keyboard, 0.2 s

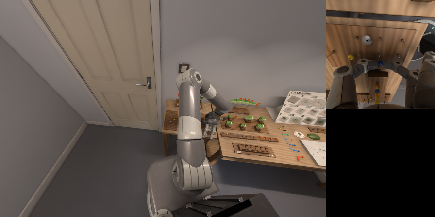R 379 851 499, -17 99 0, -11 -2 -99, 10, tips 0 -18 158, 30 117 163, 0 15 160, -30 111 167. Camera 871, 0 77 64, 100 0 0

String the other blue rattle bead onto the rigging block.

> r13 s1 x10
